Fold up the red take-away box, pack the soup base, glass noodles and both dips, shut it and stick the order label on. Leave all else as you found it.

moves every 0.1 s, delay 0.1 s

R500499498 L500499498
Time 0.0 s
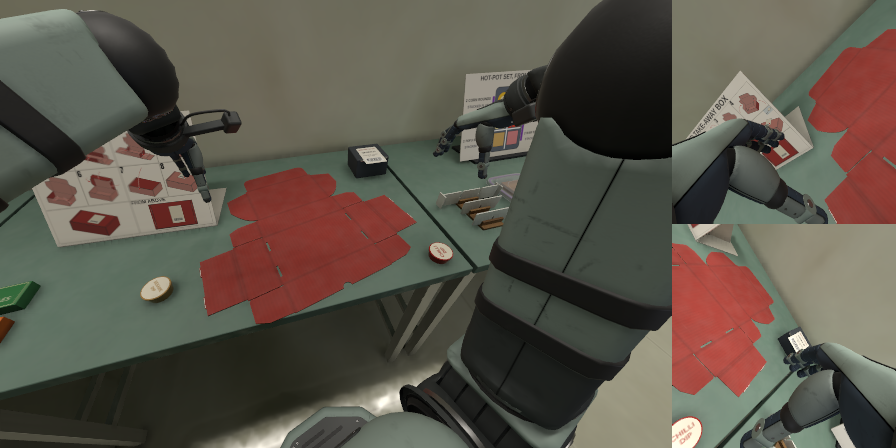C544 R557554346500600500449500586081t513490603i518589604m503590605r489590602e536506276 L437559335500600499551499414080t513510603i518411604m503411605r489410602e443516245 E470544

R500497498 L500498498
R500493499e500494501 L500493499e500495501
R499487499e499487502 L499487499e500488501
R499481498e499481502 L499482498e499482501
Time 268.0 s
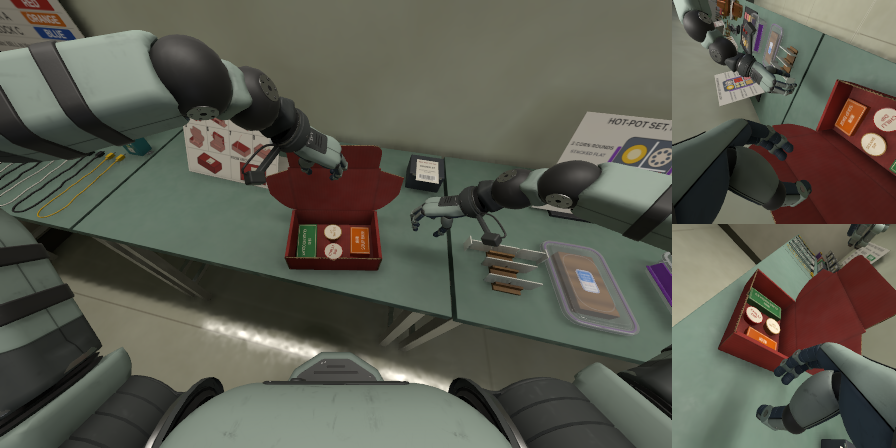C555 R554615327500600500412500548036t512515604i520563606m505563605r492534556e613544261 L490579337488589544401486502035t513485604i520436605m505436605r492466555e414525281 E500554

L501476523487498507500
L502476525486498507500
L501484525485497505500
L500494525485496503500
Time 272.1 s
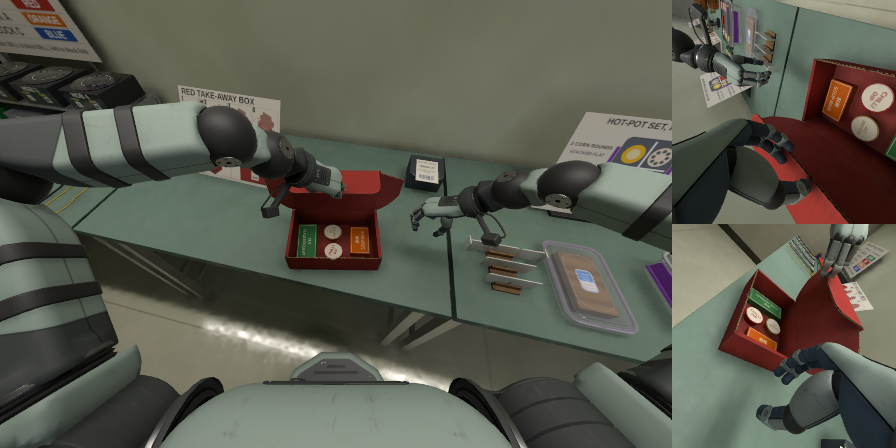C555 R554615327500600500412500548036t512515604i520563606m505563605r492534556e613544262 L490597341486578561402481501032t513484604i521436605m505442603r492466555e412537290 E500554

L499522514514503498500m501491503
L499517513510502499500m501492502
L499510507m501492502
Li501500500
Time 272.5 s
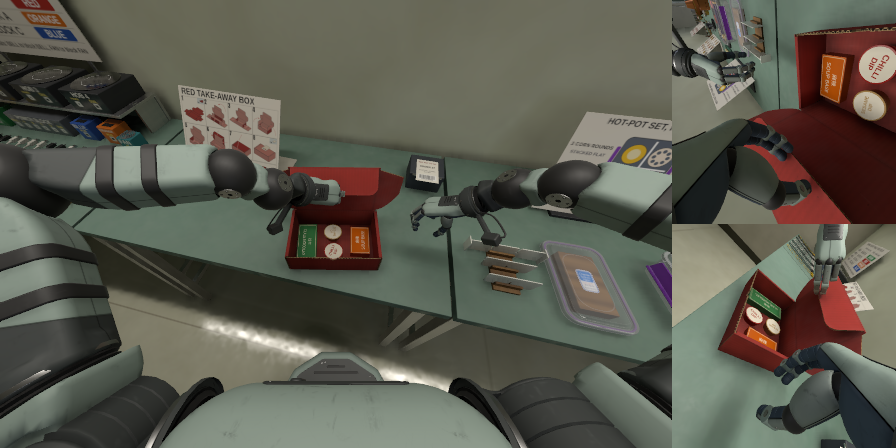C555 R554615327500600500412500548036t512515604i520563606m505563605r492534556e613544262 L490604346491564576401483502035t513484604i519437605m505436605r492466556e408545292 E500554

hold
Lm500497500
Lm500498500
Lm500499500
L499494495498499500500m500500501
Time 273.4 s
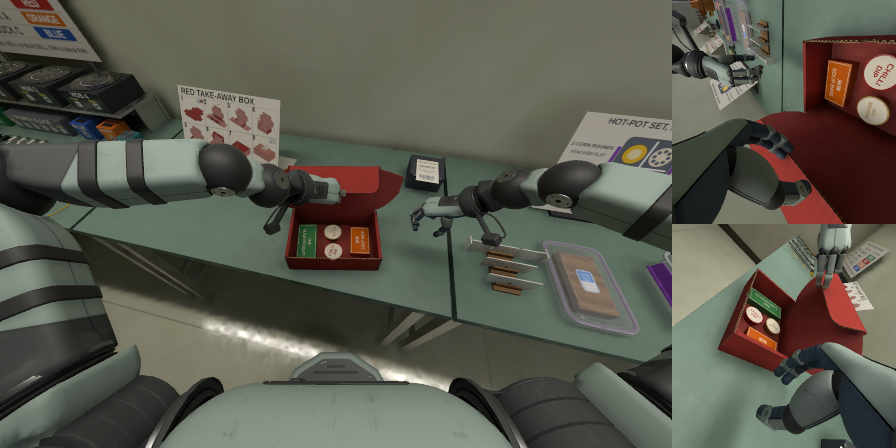C555 R554615327500600500412500548036t512515604i520563606m505563605r492534556e613544261 L490599341491569572401485502036t513484604i520437605m506434606r492466556e408541289 E500554

L500463497485498499500e509484495
L500464499484498500500
L499467496483498500500
L499474494487498500500m500501499
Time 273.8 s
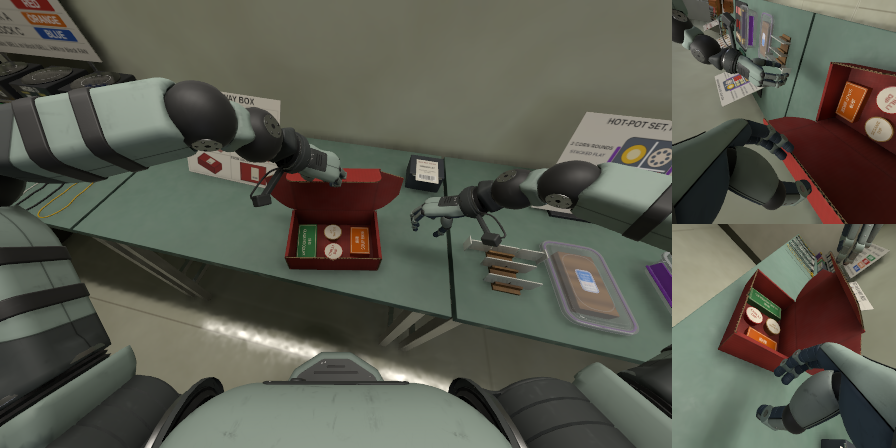C555 R554615327500600500412500548036t512515604i520563606m505563605r492534556e613544262 L490584339489583555401486502035t513484604i520437605m506436606r492466556e411533286 E500554

L500487495493499500500
Lm500501500
L499500499
hold
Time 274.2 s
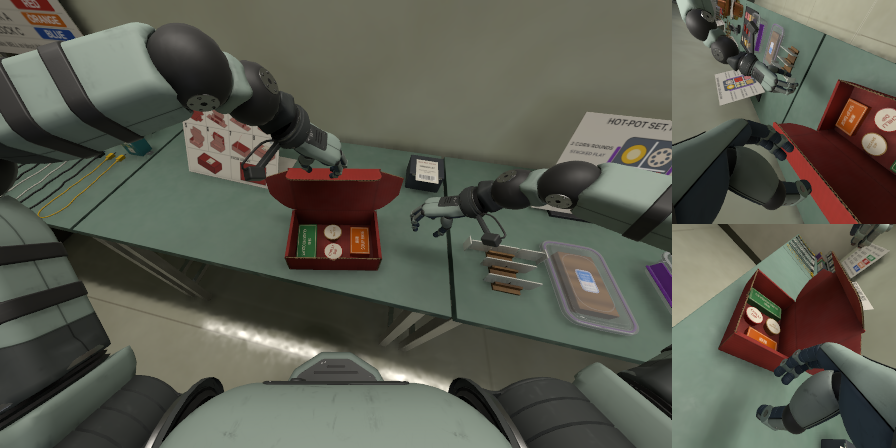C555 R554615327500600500412500548036t512515604i520563606m505563605r492534556e613544262 L490578337488589544401486502035t513484604i520437605m506437605r492466556e414529285 E500554

hold
hold
L499500500
hold
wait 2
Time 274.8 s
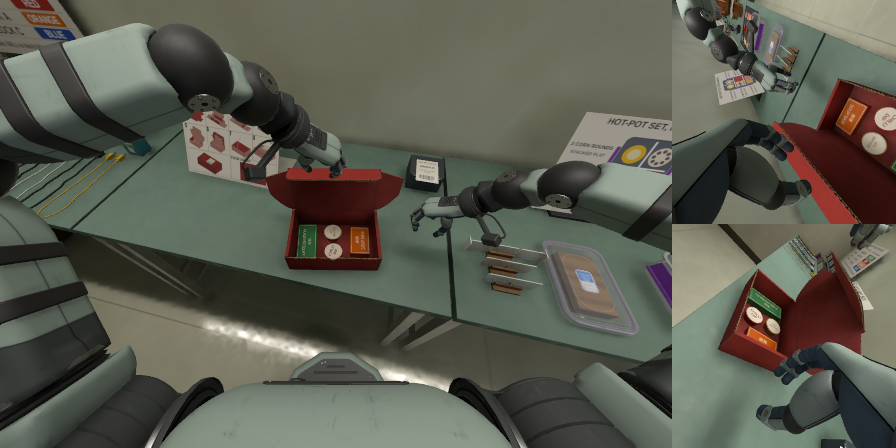C555 R554615327500600500412500548036t512515604i520563606m505563605r492534556e613544262 L490578338488589544401486502035t513484604i520437605m506437605r492466556e414529285 E500554

R477502500500498498500 L477497507496499496500
R454505502499495496500 L454494515491499491500
R441507503499493495500 L440493520488498489500
R441507503499492496500e462490540 L439495521488498489500e478517495
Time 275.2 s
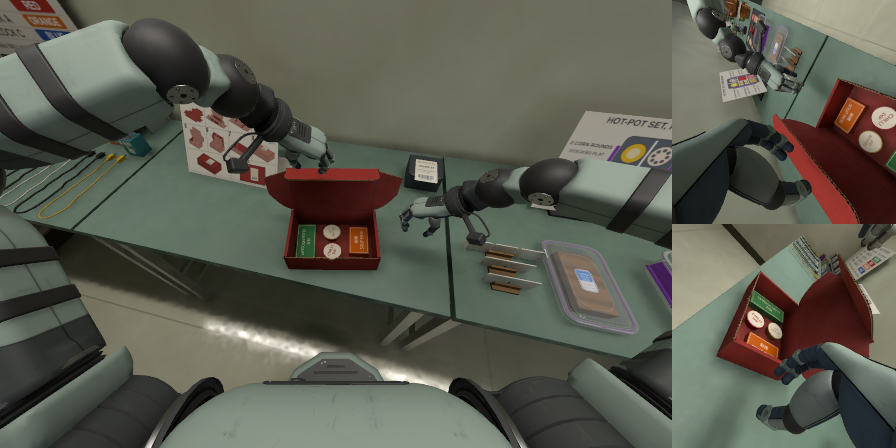C555 R544617327502600499411502545036t512515604i520563606m505563605r492534556e606540269 L481577341493592538400492501035t513484604i520437605m506437605r492466556e406532283 E500554

R444507502499492497500e459494538 L446498521489499488500e485517500
R446507501498493497500e455495536 L453503522489499487500
R446507501499493497500e451497533 L462515525490500486500
R447509501499493496500e451501530 L470526527491502484500
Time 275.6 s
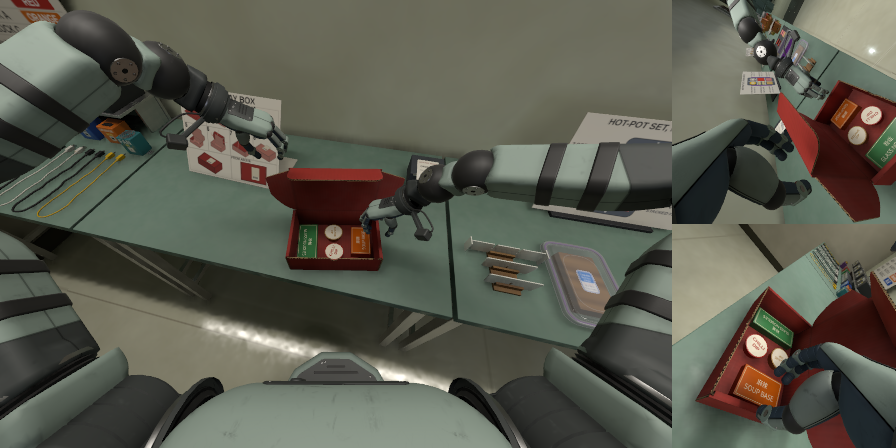C555 R522620328509600497407509534036t512515604i520563606m505563605r492534556e590536284 L460577349510597522401510499035t513484604i520437605m506437605r492466556e400539282 E500554

R457522502499494497500e457510527 L476533529491503483500
R470535501499496498500e467520525 L479535529491502483500
R486543500 L483540526492502483500
R497543499 L488544521494502484500
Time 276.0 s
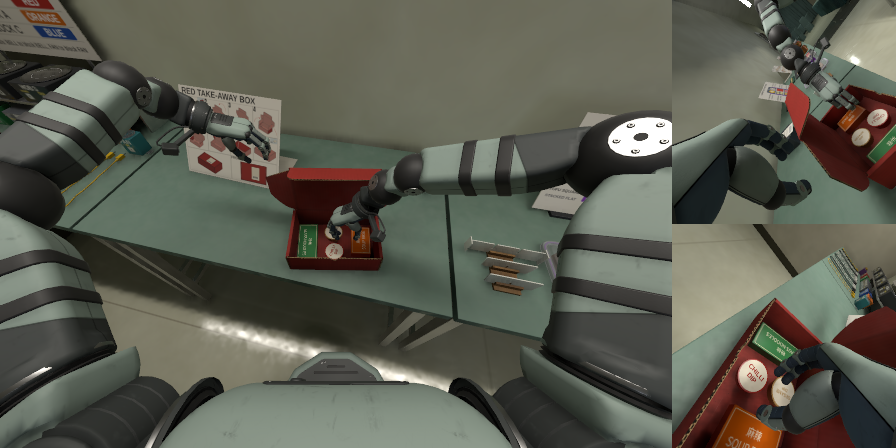C555 R504629329514599496405515526036t512515604i520563606m505563605r492534556e573539296 L449589361534594507406534499035t513484604i520437605m506437605r492466556e405550291 E500554

R502536498 L496550509497501487500
R501525498 L504554498499500490500
R501513498501499500500 L508555492500500492500
L509551491500500493500e505538503
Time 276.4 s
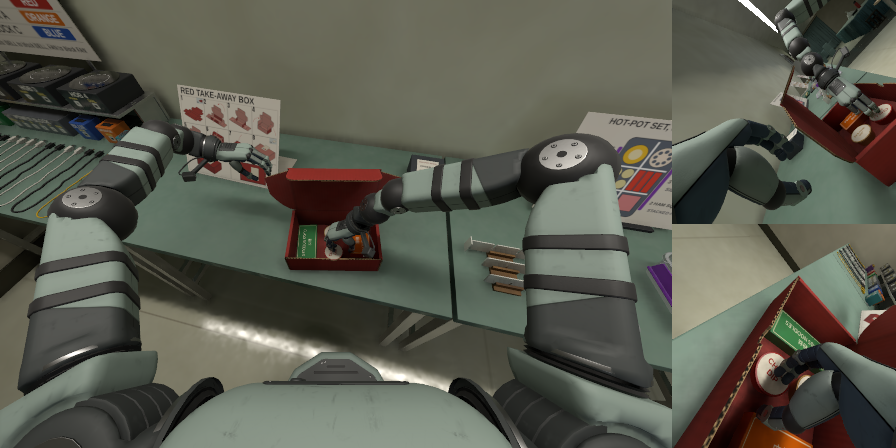C555 R501644329513599496404514526035t512515604i520561605m505563605r492534556e568548300 L447610366552585501415552498035t513484604i520437605m506437605r492466556e409569297 E500554

L507533495e507525502
Ri501505501m500500501 Le505509503
Rm500501501
R504506498i501506501
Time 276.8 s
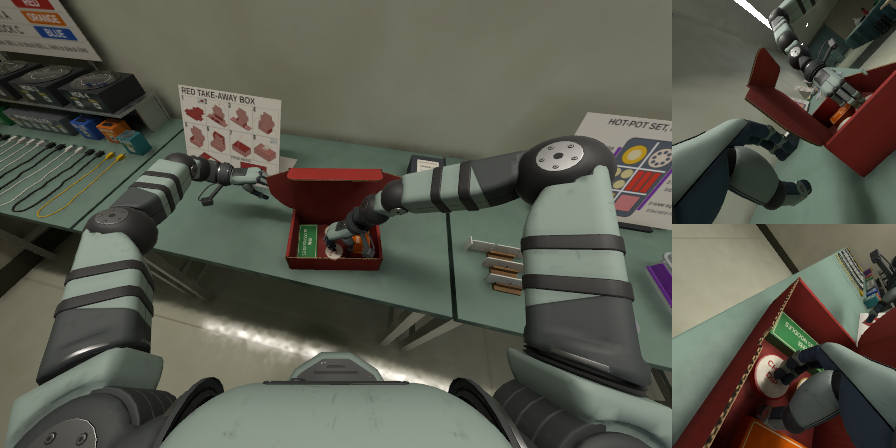C555 R501644329512599497404513525034t512515604i519560605m505563605r492534556e569548301 L450624365557582501418557499035t513484604i520437605m506437605r492466556e410579299 E500554

Ri502507501m500501501
L501500499
Ri502508501 L502501493500497499500
Ri502509501 L502502480500493499500
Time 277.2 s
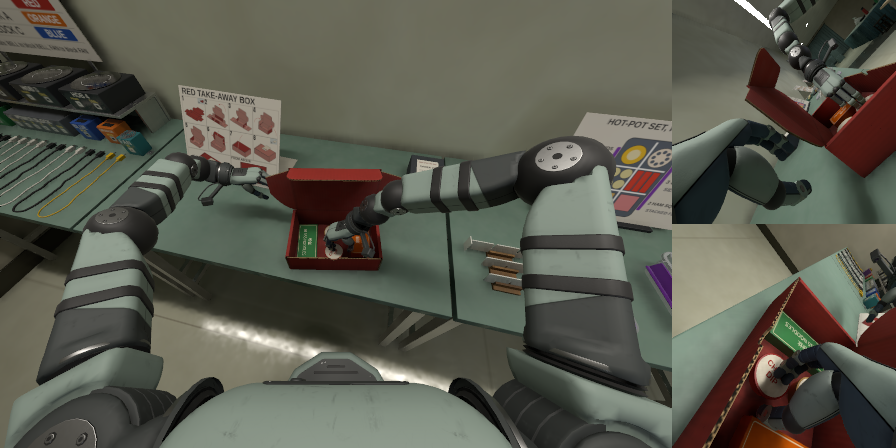C555 R501644330512599497404512525034t512515604i520560605m505563605r492534556e569549301 L450624365557582501418557499035t513484604i520437605m506437605r492466556e410579299 E500554

Ri501509501 L501501469500489500500
Ri501509501m500502502 L504499467500486500500e452525452
Ri501510501 L508499470500483500500e461527450
L512499474500481501500e470522454
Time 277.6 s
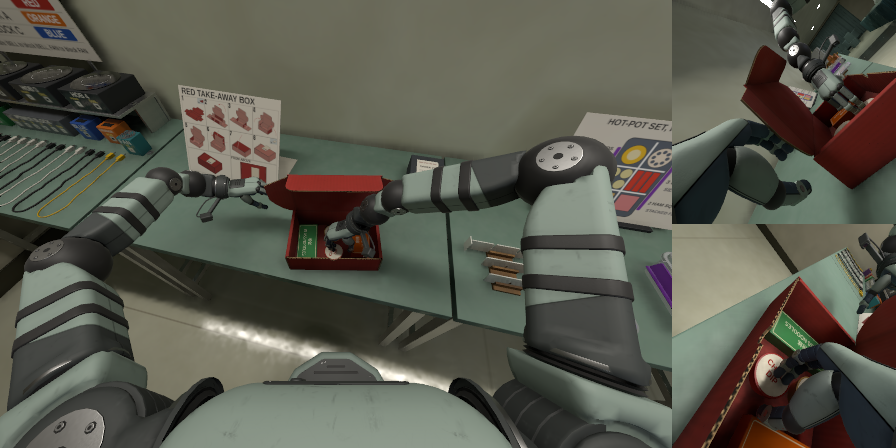C555 R502644330512599497404512525034t512515604i520561605m505562605r492534556e569549301 L451625355557582509419558487034t513484604i520438605m506437605r492466556e392584284 E500554

Ri501511501 L516499477500481500500e478513461
L519499482500481499500i501497501
Ri501510501m500503501 L520499486500481499500
L521498490500481499500i501496501
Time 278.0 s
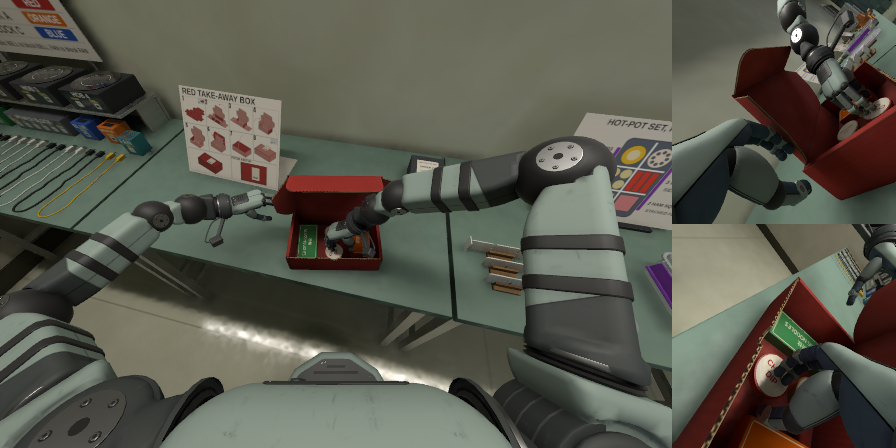C555 R502644330512599498404512525035t512515604i520563605m505562605r492534556e569549301 L456625347551582524426557465034t513484604i519439605m506437605r492466556e381591267 E500554

Ri500510501 L522498493500481499500
Rm501503501 L523497496500481499500i501496500
L523497498500481499500i501495500
Rm501503501 L522496501500481499500
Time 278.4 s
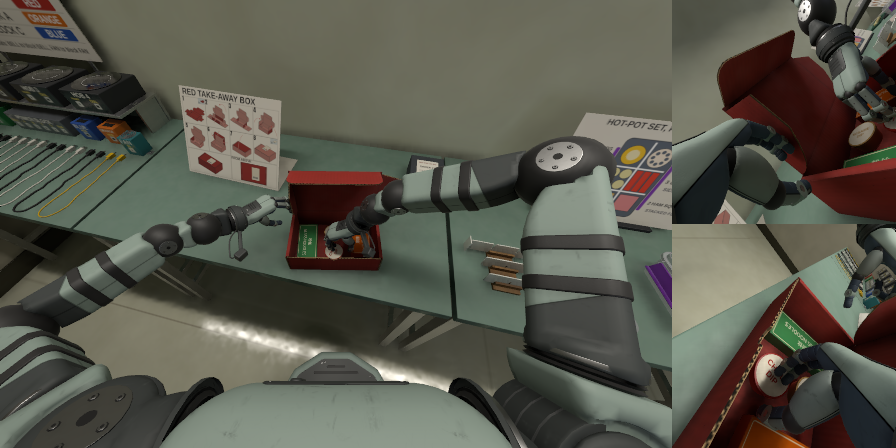C555 R502644330512599497404512525036t512515604i520563605m505563605r492534556e569549302 L464624344543582538439557445034t513484604i520439605m506437605r492466556e379592263 E500554

L521497504500481500500
Rm500503501 L522498506500481500500e518522519
Ri501509501 L522498508500481500500
L520499511500481500500
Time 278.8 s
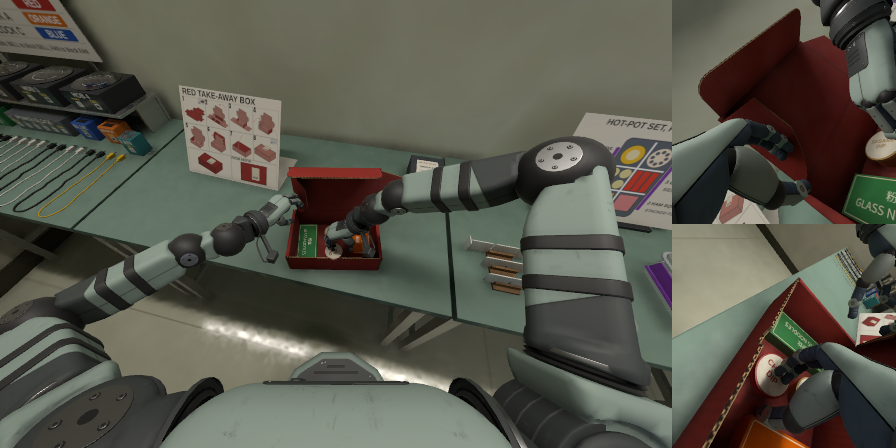C555 R502644330512599497404512525036t512515604i520564605m506563605r492534556e569549302 L470623346532582547454557432035t513484604i520437605m506437605r492466556e384598268 E500554

L518500513500481500500m500499500
L516501516500481500500m500498500
L514502517500483500500
Ri501508501 L509502512500489500500e523510517
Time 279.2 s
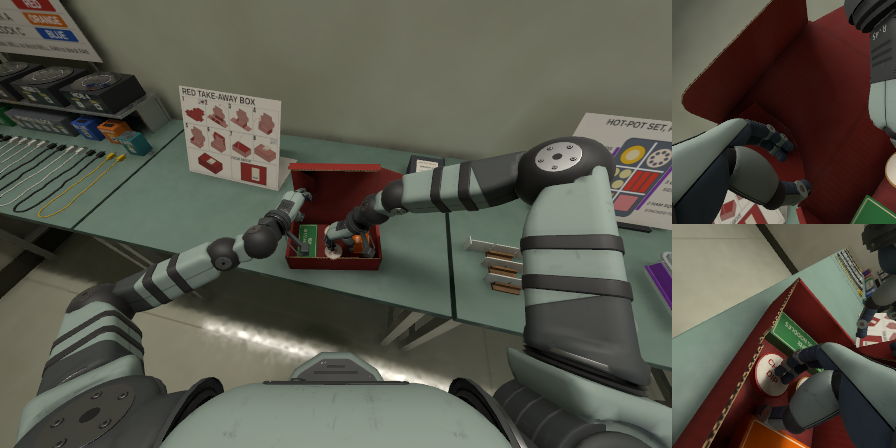C555 R501644330512599497404512525036t512515604i520564605m506564605r492534556e569549302 L477622351517582555477558422035t513484604i520435605m505439605r492466556e395607278 E500554

L503501504500497500500i500501500m500497501
L497500495500506500500m500497501
Ri501507501 L492500489500514500500i500501500
Rm500501501 L488500487500518500500
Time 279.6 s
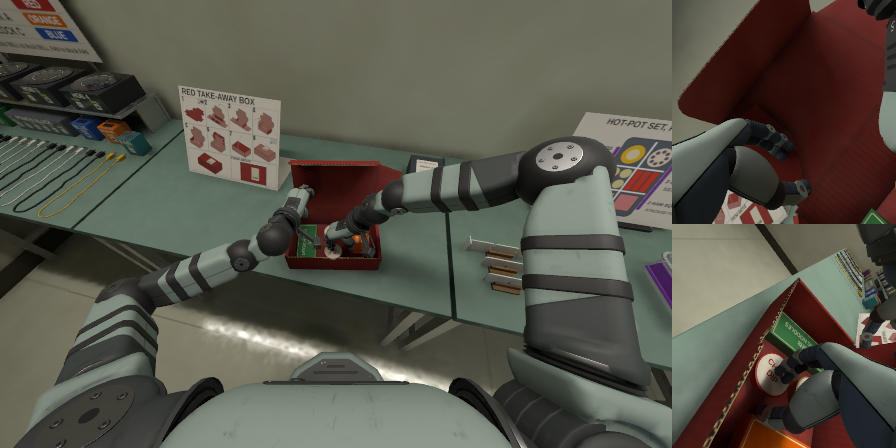C555 R501644330512599497404512525037t512515604i520564606m506564606r492534556e569549302 L478622353513582556482558420035t513484604i520435605m505437605r492466556e398609279 E500554

L487501487500518500500m500498500e474484478
Ri501507501 L486502489500518500500i500501500e476483479
Ri501507501m500501500 L486502491499519500500e479481481
L484502494499519500500
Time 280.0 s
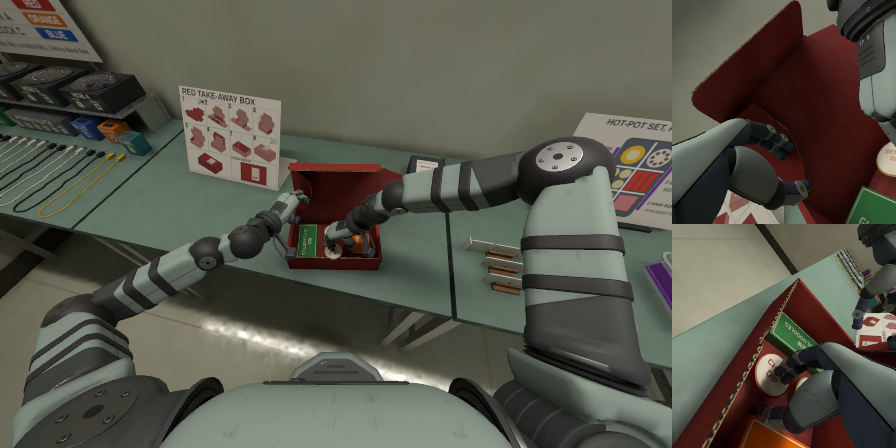C555 R501644330512599497404512525036t512515604i520564606m506564606r492534556e569549302 L473622347527581552462558428036t513484604i520436605m505436605r492466556e387603270 E500554

L483502495500518500500
Ri501507500m499501500 L482502497500518500500m500501500
Ri501507500m499500500 L482502499500518500500
L482502502500518500500
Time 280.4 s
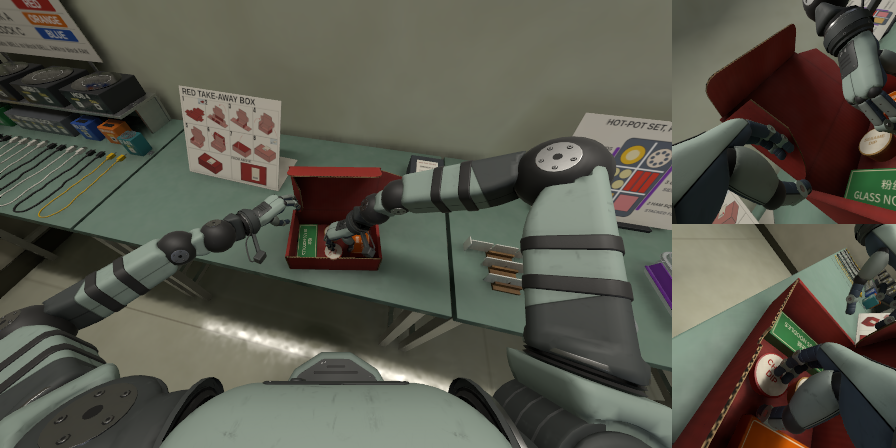C555 R501644330512599497404512525037t512515604i520564606m505564606r492534556e569549302 L467623345539582542444558440036t513484604i520437605m505435605r492466556e381596263 E500554

L483502503500518500500m500501500
Ri501506501 L483500506500518500500
L485500507499517500500
L492500504499511500500
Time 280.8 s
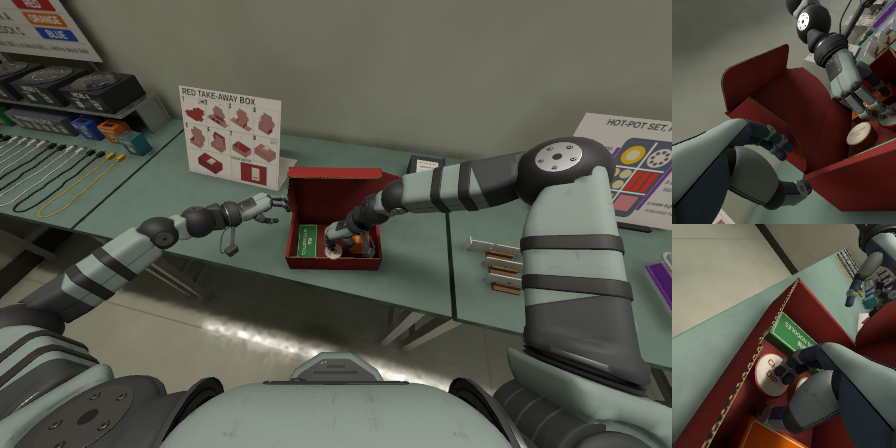C555 R501644330512599497404512525036t512515604i520564605m505564605r492534556e569549302 L459624346549582531431558457035t513484604i520437605m505437605r492466556e380592264 E500554

Rm501500500 L498499501
hold
hold
hold
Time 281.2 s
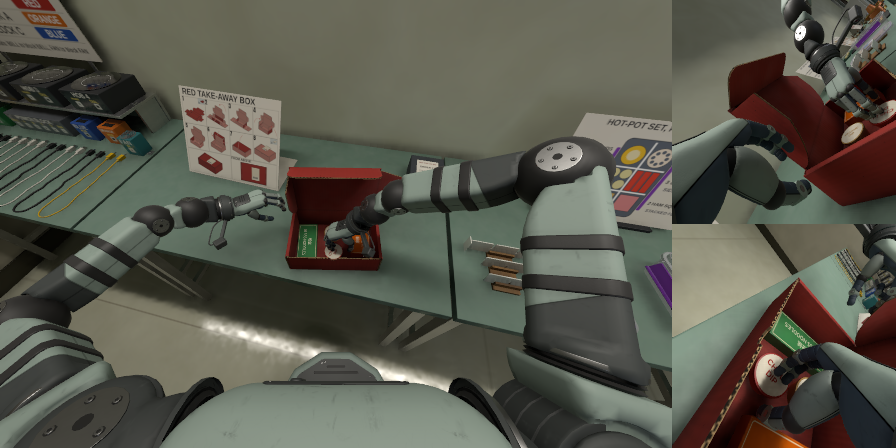C555 R501644330512599497404512525036t512515604i520563605m505564605r492534556e569549302 L457624347552582525427558463035t513484604i520437605m505437605r492466556e381592266 E500554

hold
L502500500
L503500501
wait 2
Ri500506500
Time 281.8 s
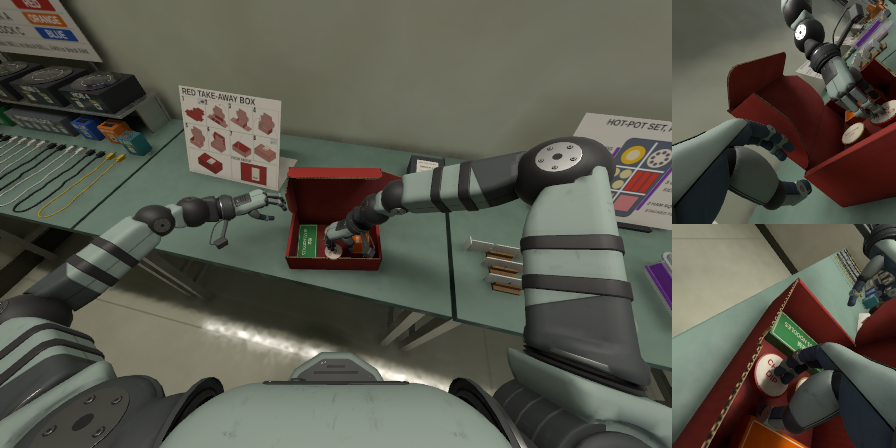C555 R501644330512599497404512525036t512515604i520563605m506564605r492534556e569549302 L457624347552582525427558463035t513484604i520437605m505437605r492466556e381592267 E500554

hold
R504496497m499500500 L501499493499501503500
R504474498 L502497480496503509500e496493496
R505453499500500500500i500502500 L503495469494505515500
R510445499501500502500i500496500 L505494465493506517500
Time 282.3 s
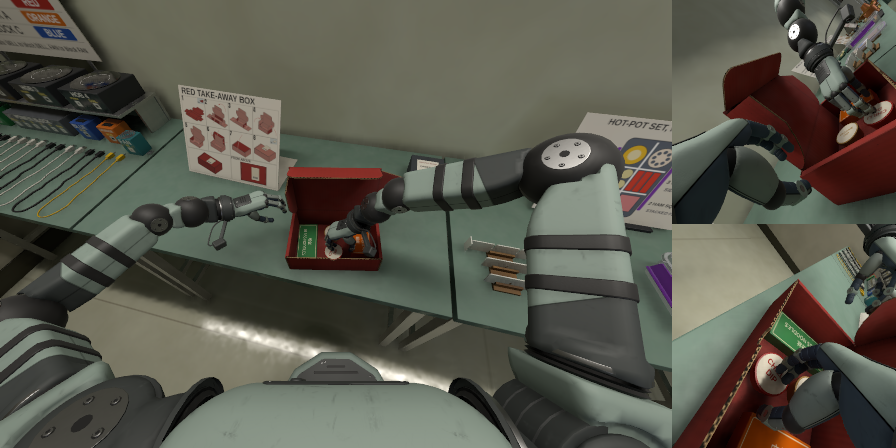C555 R502643329513599496404514525038t512515604i520568605m505564605r492534556e570546299 L457624345549584524425555463035t513484604i520437605m505437605r492466556e380590265 E500554

R524455500501501505500i500495500m501500500 L512495470493506517500
R541474504502500509500e549500478 L523498479493506517500
R554490507503500512500i500498500 L534500488493506517500
R560498507503500514500 L543501495494506518500e535495551
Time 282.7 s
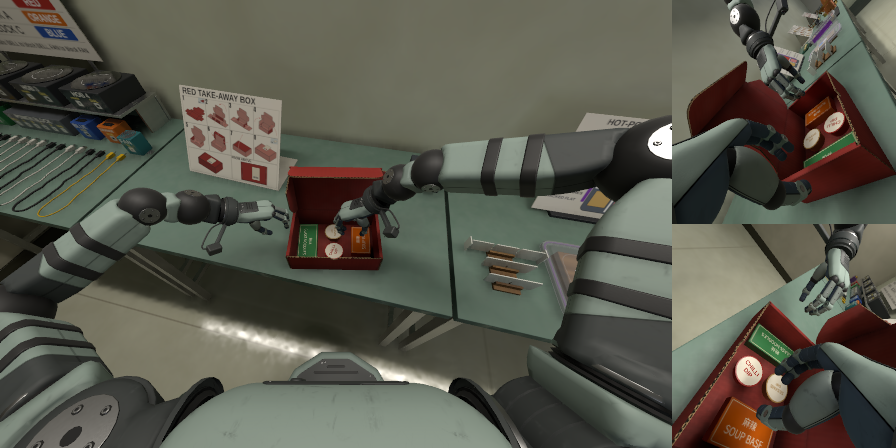C555 R512622331506600499404506526037t512515604i520565605m505564605r492534556e584538291 L461623332527596511410529466035t513484604i520437605m505437605r492466556e382585270 E500554

R558498507504500514500i500499500 L547502497495505518500e545493555
R557497508504499514500 L549502497495505517500e552485553
R552496514503497515500 L546509497495505516500e553477545
R545495524503495516500 L538522498496505514500e549482535
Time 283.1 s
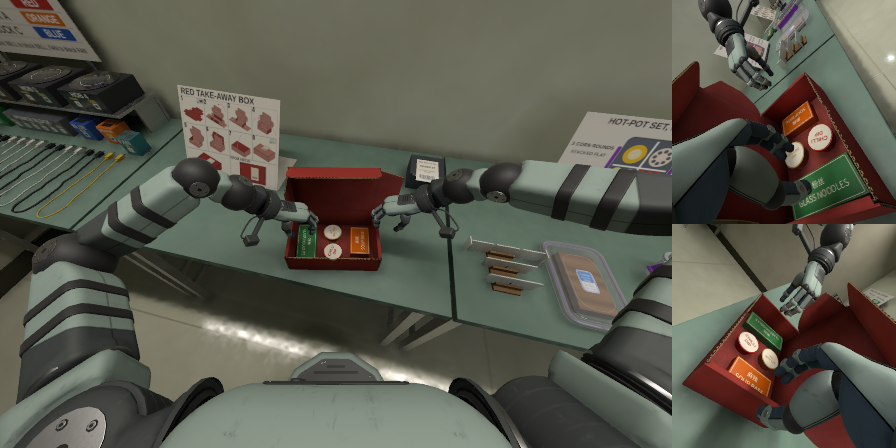C555 R534621334485599504404485525036t512515604i520563605m506564605r492534556e605547277 L478624329502600501404502473035t513484604i520437605m505437605r492466556e398581290 E500554

R538495533503494517500 L526535499497503510500e537497522
R532494538503492517500 L512542500498501505500e520515509
R522496539503492515500 L501539500
R509498538503493513500 L498529499
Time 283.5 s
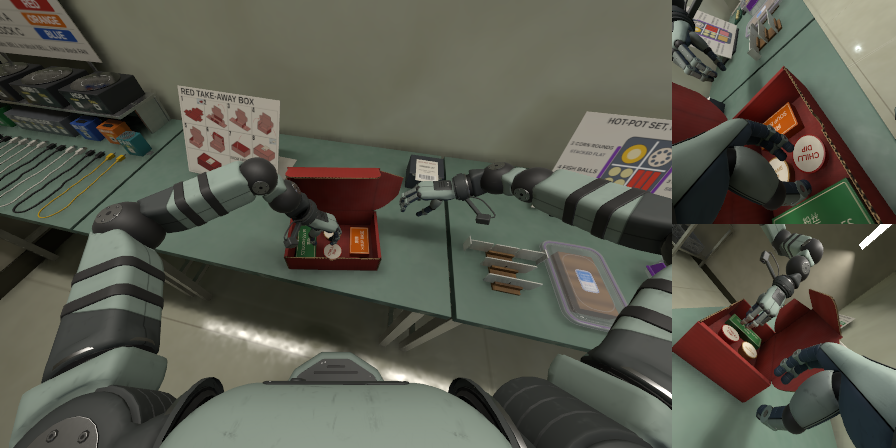C555 R550619347461592506409461515036t512515604i520563605m506564605r492534556e608558278 L489637329486599497404486477035t513484604i520437605m505437605r492466556e412579301 E500554

R499500536502493512500 L498519498
R484508526501495510500 L499511498
R467518514500497507500 L498509498
R468515506 Li500497501m500497501
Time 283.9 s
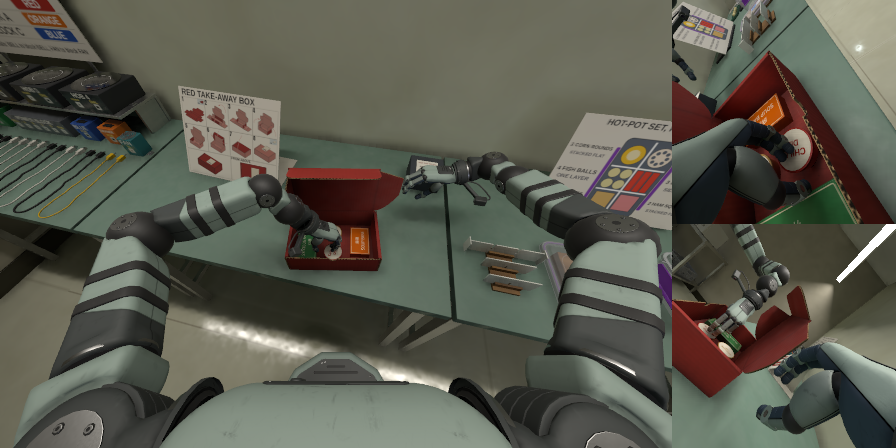C555 R551620362445584503417445505036t512515604i520563605m506564605r492534556e598574291 L490645330487599497403487477032t513484604i520440604m505439605r492466556e413584300 E500554

R484506502 Li500495501
R496500500 Lm500496501
Li500494501m501495501
Li500493502
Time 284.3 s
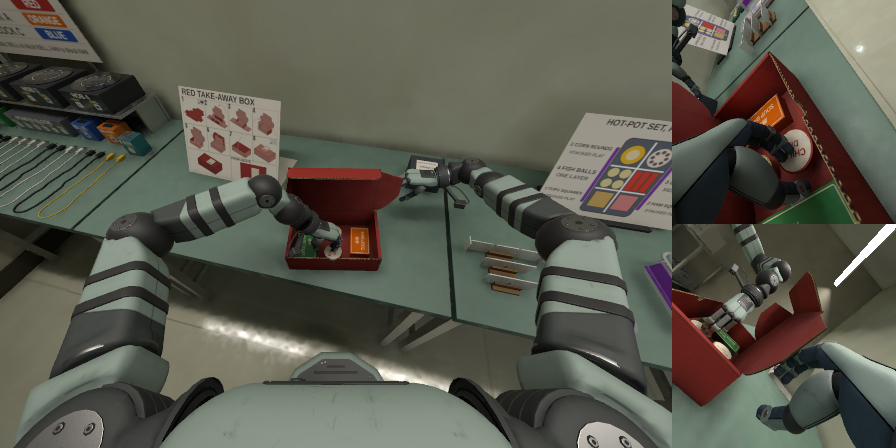C555 R543624364443582503418443504036t512515604i520563605m506564605r492534556e594578294 L490645330488599497403488477032t513484604i520440604m505439604r492466556e413584300 E500554

Lm501495502
Li500492502m500495502
R500500501 Li500491502m500495502
hold
R499501500 Li501491502
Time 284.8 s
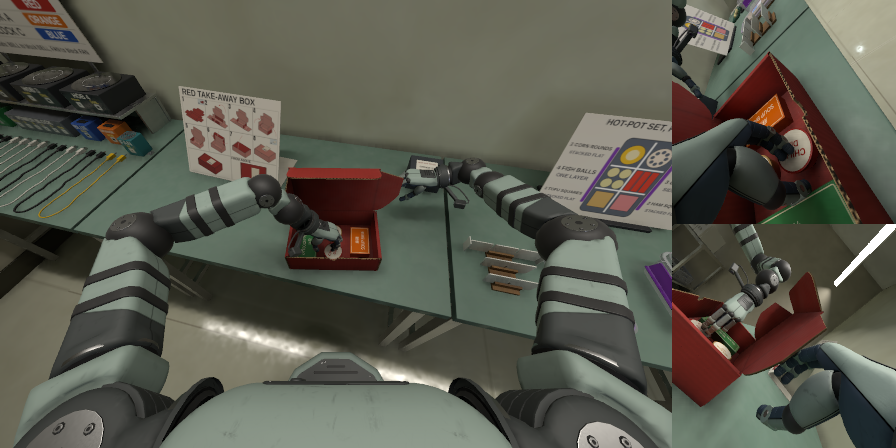C555 R543623364443582503418443504036t512515604i520563605m506564605r492534556e594579295 L490645330488599497403488477033t513484604i519440605m505437605r492466556e413584300 E500554

Li501490501
hold
R500499496500501500500 Li501489501
R499499484501506500500 Li501489501
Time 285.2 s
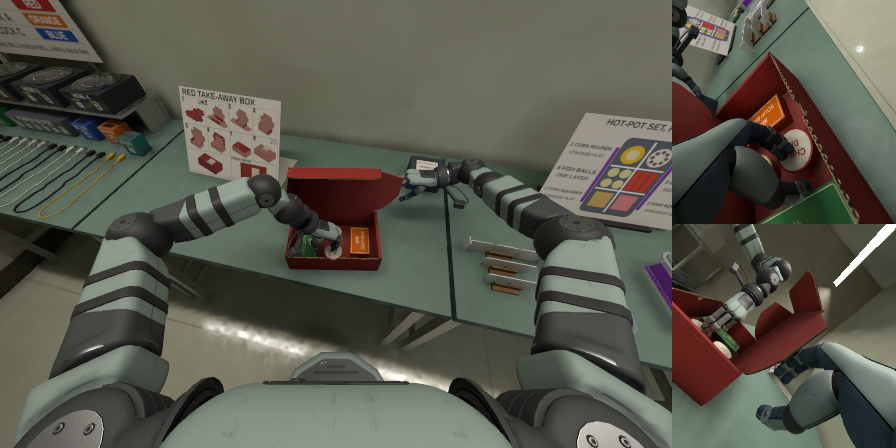C555 R543624364443582503418443504036t512515604i520563605m506564605r492534556e594579295 L490645330488599497403488478034t513484604i520439605m505437605r492466556e413584300 E500554

R498500473501511500500 Li501488501
R495500468500515500500e538485464 Lm500495502
R490501469500517500500e532490464 Li501487501
R485501473500518500500
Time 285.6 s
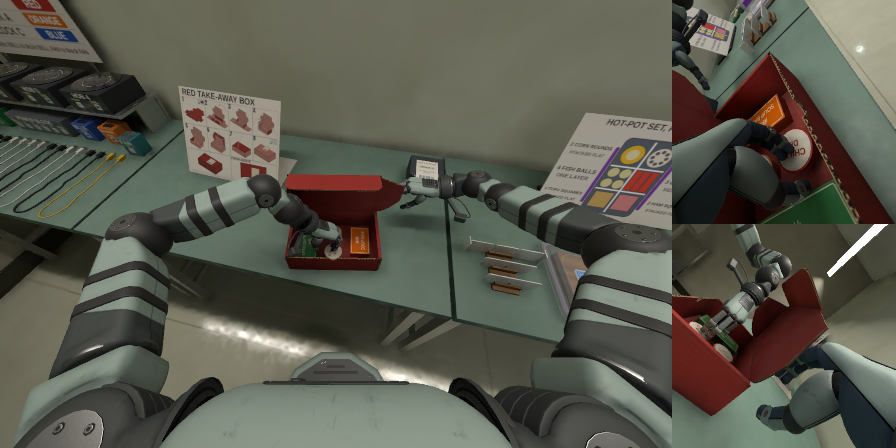C555 R542624356444582512420443516036t512515604i520562605m506564605r492534556e606572284 L490644330488599498403488478034t513484604i520439605m506437605r492466556e413584300 E500554

R482501477500519500500 Li501486501
R480501482500518500500i501504500
R479500486500518500500i501505500
R479498490500518500500i502506500 Li501486500
